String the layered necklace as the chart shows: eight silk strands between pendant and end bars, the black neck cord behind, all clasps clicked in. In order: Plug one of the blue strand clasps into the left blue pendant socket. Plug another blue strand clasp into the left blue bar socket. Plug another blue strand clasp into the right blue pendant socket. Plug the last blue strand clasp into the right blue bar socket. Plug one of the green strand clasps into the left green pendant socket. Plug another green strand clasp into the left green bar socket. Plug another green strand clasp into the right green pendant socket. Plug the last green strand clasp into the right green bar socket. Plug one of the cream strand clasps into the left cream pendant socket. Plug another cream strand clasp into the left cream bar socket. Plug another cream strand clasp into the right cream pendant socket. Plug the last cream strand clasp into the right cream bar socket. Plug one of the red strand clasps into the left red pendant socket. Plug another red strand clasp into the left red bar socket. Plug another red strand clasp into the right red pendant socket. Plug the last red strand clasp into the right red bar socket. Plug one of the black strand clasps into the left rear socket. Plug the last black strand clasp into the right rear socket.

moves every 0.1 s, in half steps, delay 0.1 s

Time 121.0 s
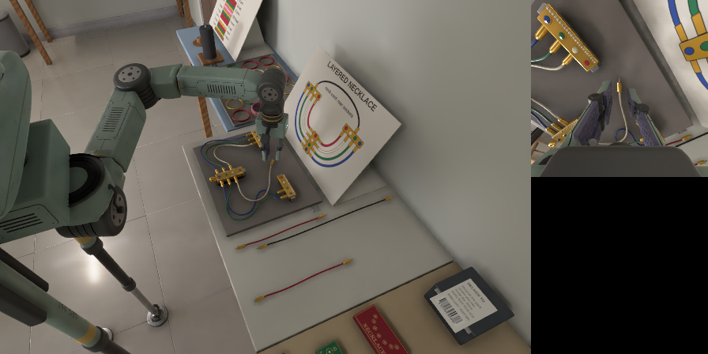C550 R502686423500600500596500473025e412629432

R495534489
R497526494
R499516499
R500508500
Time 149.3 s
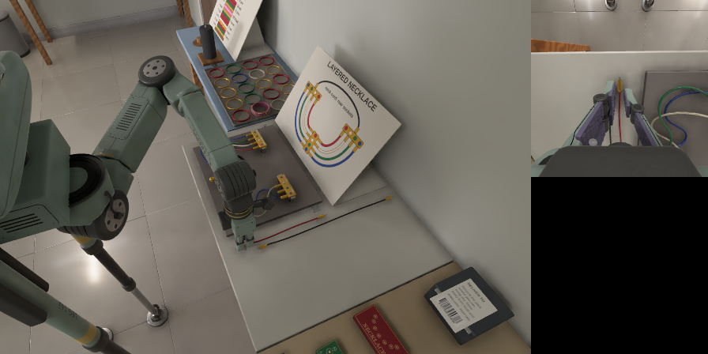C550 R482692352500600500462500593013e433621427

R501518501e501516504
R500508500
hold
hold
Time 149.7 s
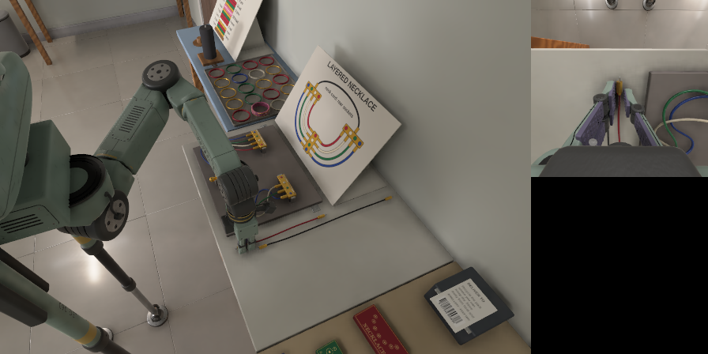C550 R483695352500600500462500592013e434623427

R500502500500500500486
hold
hold
R500500500
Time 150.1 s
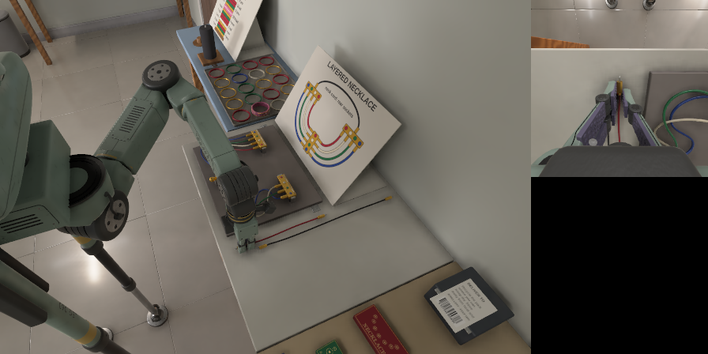C550 R483695352500600500462500592008e434623427

hold
hold
hold
hold
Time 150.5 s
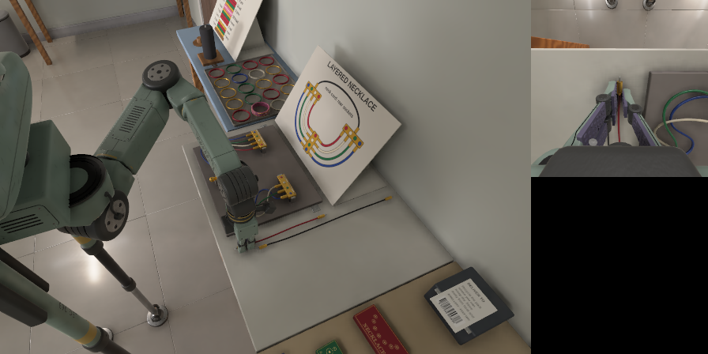C550 R483695352500600500462500592007e434623427

hold
hold
R501480501
R508454503499500499500
R525426512497500497500
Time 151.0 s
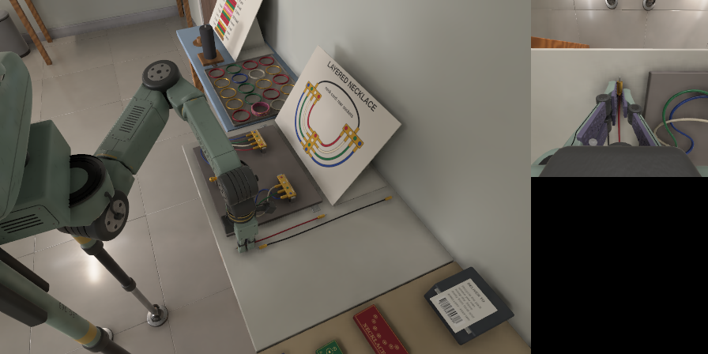C550 R483693352500600500462500592007e433621427

R543408520496500498500
R556394524494500497500
R563386526496500496500
R566382529496500493500
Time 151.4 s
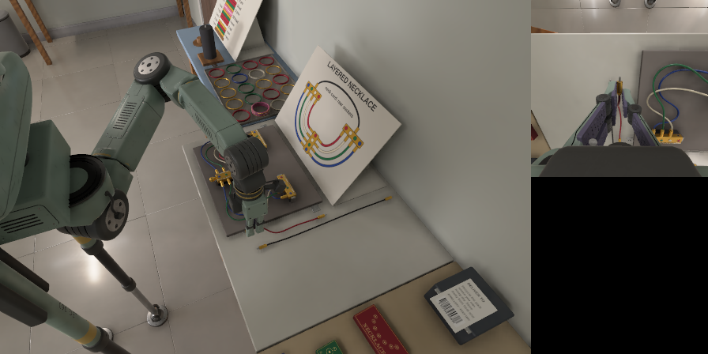C550 R492673356502600497462504592007e431615425

R571384529496500493500e522472482
R583402535497500494500
R596416541500500494500
R605430544
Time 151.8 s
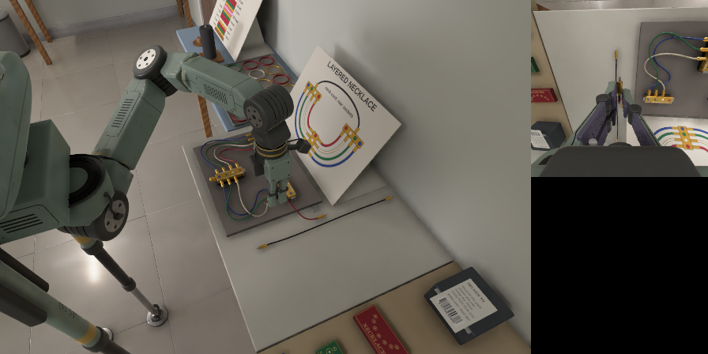C550 R508650363506600494462508592007e437609421

R605440544502500493500
R588446538
R560452531503500494500
R529448531503504494500
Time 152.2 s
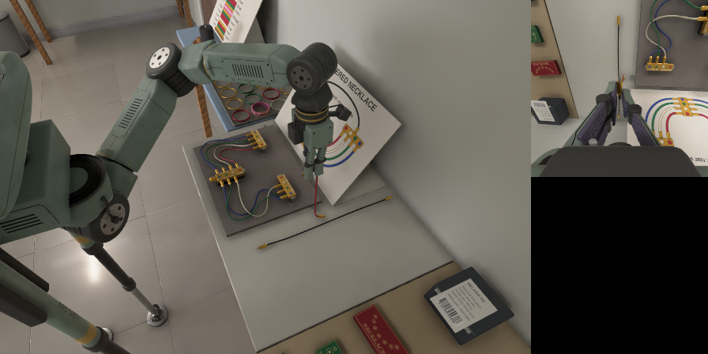C550 R527638371509599494462509592007e447605414

R503444535502512493500
R483442549502520493500
R474450563506526495500
R467468584507534496500
